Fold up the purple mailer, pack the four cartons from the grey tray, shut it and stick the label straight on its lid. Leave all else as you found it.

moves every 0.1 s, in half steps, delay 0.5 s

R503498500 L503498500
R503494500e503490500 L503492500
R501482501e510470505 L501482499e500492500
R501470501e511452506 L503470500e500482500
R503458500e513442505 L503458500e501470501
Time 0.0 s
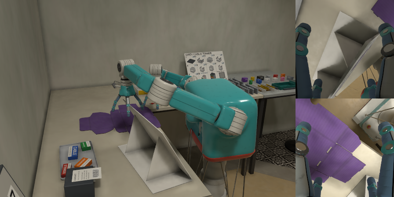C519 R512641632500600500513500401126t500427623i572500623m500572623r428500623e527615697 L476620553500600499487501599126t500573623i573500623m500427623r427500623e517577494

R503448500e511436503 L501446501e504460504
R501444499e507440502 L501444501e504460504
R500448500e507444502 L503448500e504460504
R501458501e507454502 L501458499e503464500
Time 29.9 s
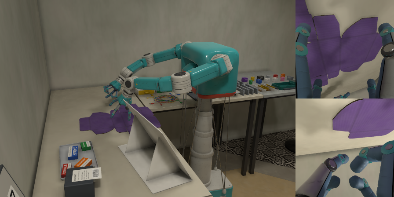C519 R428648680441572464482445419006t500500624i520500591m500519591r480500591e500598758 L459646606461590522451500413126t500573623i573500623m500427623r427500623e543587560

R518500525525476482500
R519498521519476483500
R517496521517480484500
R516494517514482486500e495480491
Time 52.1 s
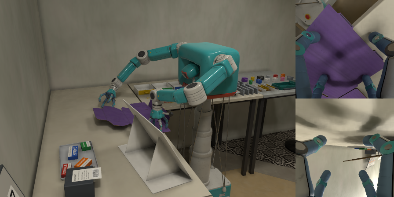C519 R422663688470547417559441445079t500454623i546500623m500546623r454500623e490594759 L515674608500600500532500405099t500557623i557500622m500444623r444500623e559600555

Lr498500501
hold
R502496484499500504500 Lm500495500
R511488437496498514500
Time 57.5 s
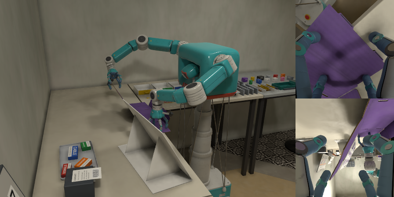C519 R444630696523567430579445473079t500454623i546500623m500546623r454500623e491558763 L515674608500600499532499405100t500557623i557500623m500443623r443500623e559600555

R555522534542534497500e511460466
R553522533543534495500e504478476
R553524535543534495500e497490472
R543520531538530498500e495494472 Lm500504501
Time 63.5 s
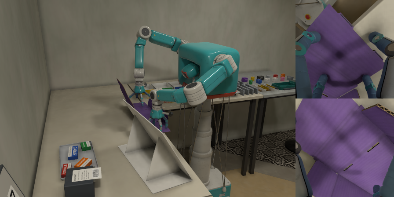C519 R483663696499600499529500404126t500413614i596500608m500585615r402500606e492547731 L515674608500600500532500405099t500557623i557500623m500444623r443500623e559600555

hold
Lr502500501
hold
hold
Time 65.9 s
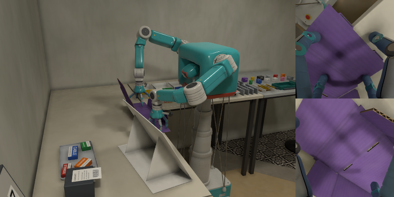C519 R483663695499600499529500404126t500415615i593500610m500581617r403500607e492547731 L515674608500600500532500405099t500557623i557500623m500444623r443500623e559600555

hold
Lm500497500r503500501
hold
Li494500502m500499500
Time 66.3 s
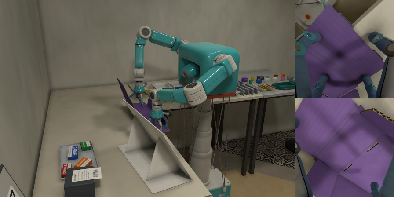C519 R483663695499600499529500404126t500415615i593500610m500581617r403500607e492547731 L515674608500600500532500405099t500557623i557500623m500444623r443500623e559600555

Lm500500501
hold
Lm500501501r503500502
hold
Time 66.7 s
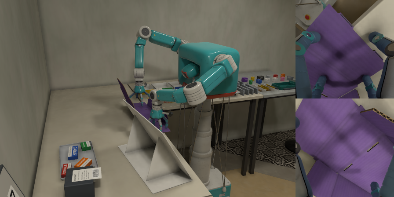C519 R483663695499600499529500404126t500415615i593500610m500581617r403500607e492547731 L515674608500600499532499405103t500557623i557500623m500441623r443500623e559600555

Lm500502500
hold
Lm500503500
Li493500502
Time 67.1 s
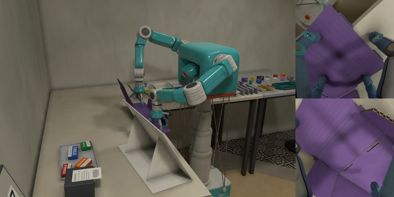C519 R483663695499600499529500404126t500415615i593500610m500581617r403500607e492547731 L515674608500600499532499405102t500557623i557500623m500441623r443500623e559600555

Lr503500501
Lm500503501
hold
hold
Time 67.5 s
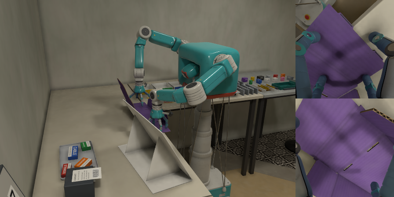C519 R483663696499600499529500404126t500415615i593500610m500581617r403500607e492547731 L515674608500600499532499405101t500557623i557500623m500442623r443500623e559600555

R501502498504496501500 Lm500504501
R499498496510494503500
R499496496519494505500
R499496498529496508500
R498500499537498510500t500502502i495500504m500497502r507500505 Lm500505500
R498502499538500513500i495500503 Lr503500500
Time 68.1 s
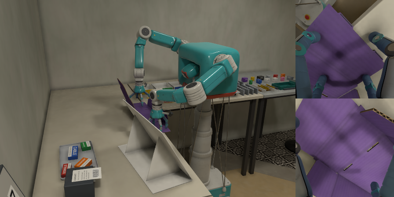C519 R484663696498600500529501404126t500415615i593500610m500581617r403500607e492546730 L515673608500600499532499405101t500557623i557500623m500442623r443500623e559600555

R498504499536500512500
R498508499531500508500 Li492500502
R498514499525500507500t500501500
R500522500521500506500r505500504 Lm500504501
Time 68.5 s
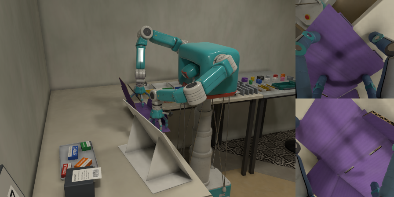C519 R483662696492598520531521407126t500416615i591500612m500580618r406500610e496546718 L515673608500600499532499405101t500557623i557500623m500442623r443500623e559600555

R500520500514500504500 Lr503500501
Li492500501
hold
hold
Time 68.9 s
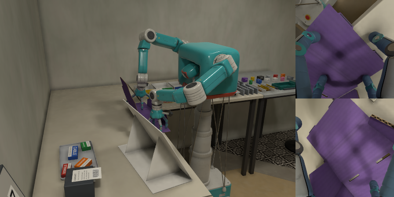C519 R483663696485590542528544415126t500417617i591500612m500578619r407500610e500550705 L515674608501600499532499405100t500557623i557500623m500443623r443500623e559600555

Rt500496498i495500503m500509495r507500505 Lr503500502
Rr508500507
hold
Li492500502
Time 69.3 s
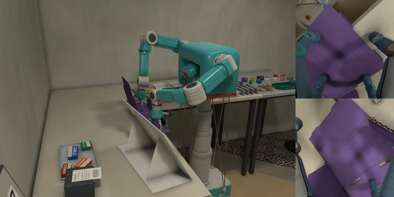C519 R483664696483587545527548417126t500418617i590500612m500578619r405500609e501552703 L515674608500600500532500405100t500557623i557500623m500443623r443500623e559600555

hold
hold
Rm500508496
hold
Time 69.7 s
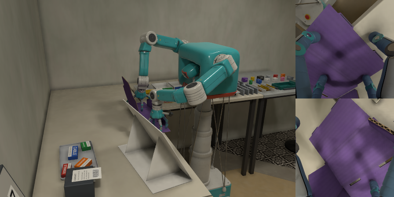C519 R483664696483587545527549417126t500414615i588500613m500579619r404500609e501552703 L515674608500600499532499405100t500557623i557500623m500443623r443500623e559600555

Li492500502
R502514501
Lm500503501
R502514501505500497500
Lr504500500
L503520497t500496500i492500501m500506501r505500500
L505500497t500488500i487500500m500512500r512500500
L503482497498502501500i488500500
R502514501 L494478492504524507500t500492500i489500500m500511500r512500500
L488484491511546511500t500496500i495500500m500505500r505500500
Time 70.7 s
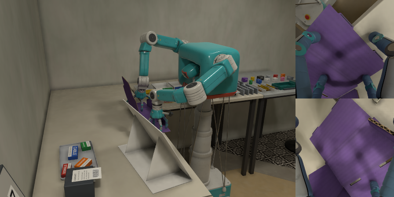C519 R483664696482587546527549417126t500414615i588500613m500579618r404500609e501552702 L515673608500600499532499405100t500557623i557500623m500443623r443500623e559600555

L485494488513554512500t500497500i495500500m500505500r505500500
L485496488515556512500t500496500i496500500m500504500r505500500
L481496485515556512500t500499500i491500499m500510499r510500499
L476496483515554512500t500489498i478500495m500523495r523500495
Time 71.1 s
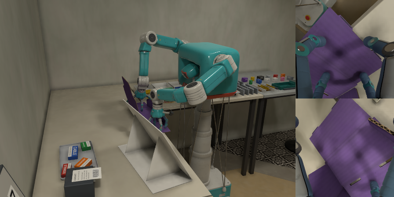C519 R483664696482587545527549417126t500414615i588500613m500579618r404500609e501552702 L515671607498600501525501403078t500545623i545500623m500454623r454500623e560598553

L461496483513548512500t500495499i494500499m500506499r506500499
L448498486510538509500t500499500i506500501m500494501r494500501
L445502518507522506500t500504501
L457506550
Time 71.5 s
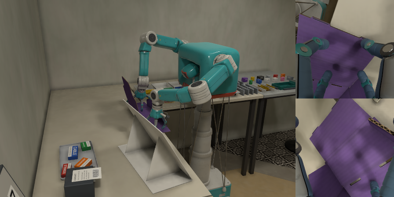C519 R483664696482587545527549417126t500414615i588500613m500579618r404500609e501552702 L511670605492599514483513402068t500542623i539500623m500460623r460500623e565596549

L499500549e476500518
L540490536498498501500
L553486540
L548486553499496502500
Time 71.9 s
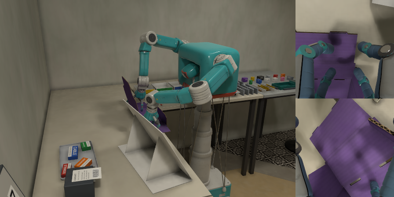C519 R483664696482587546527549417126t500414615i588500613m500579618r404500609e501552702 L501670604491597525455519412061t500538623i536500623m500464623r464500623e562598551

L530490566499496502500
L509492573499496504500
L492494568498492508500
L477496562497486512500
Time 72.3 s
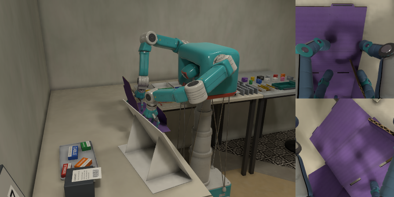C519 R483664696482587545527549417126t500414615i588500613m500579618r404500609e501552702 L506669614490597524456517412065t500539623i539500623m500461623r460500623e560597553

L463500550496482514500
L456502538498482514500
L458502526498484514500
L462502517498486514500r499500500
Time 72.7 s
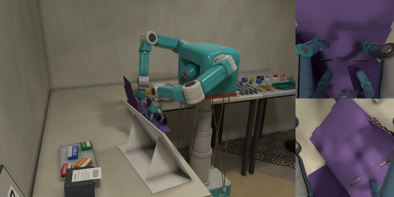C519 R483664696482587545527549417126t500414615i588500613m500579618r404500609e501552702 L509667629485596522459515410065t500539623i539500623m500461623r461500623e555599558

L477500508
L496500499500500500500r498500500
L530496481501512490500
L558494464503522482500
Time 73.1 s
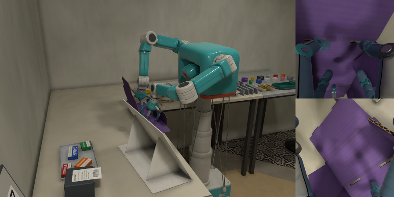C519 R483664696482587545527549417126t500414615i588500613m500579618r404500609e501552702 L500668638473595518470509405065t500539623i539500623m500461623r461500623e549603567

L558496439504524478500
L546500421505522481500
L539506419504516486500r501500500
L539510426502510492500
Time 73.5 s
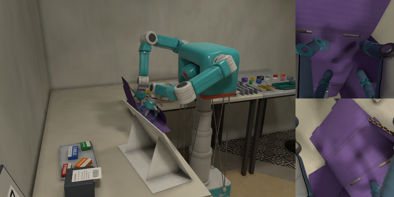C519 R483664696482587545527549417126t500414615i588500613m500579618r404500609e501552702 L500668638472595517470509405065t500539623i539500623m500461623r460500623e550602566

L546510432502506494500
L551506441
L563504467
L566502500
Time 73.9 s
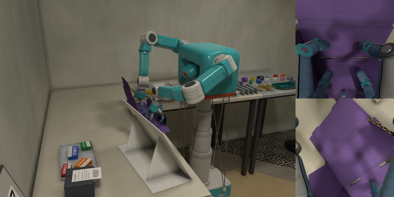C519 R483664696482587545527549417126t500414615i588500613m500579618r404500609e501552702 L512668622488596524457516411065t500539623i539500623m500461623r460500623e560598553

L537500537
L498502560
L463500537501502498500
L441498503
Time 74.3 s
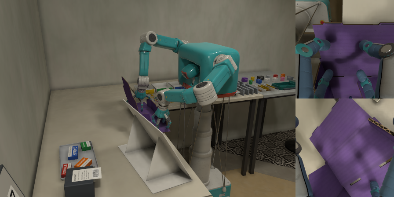C519 R483664696482587545527549417126t500414615i588500613m500579618r404500609e501552702 L522669611491597525455518413065t500539623i539500623m500461623r460500623e569596546

L432496498501504498500
L427494515501504496500
L434494538501502496500e446500545
L446496552501504498500m500499500e447502550
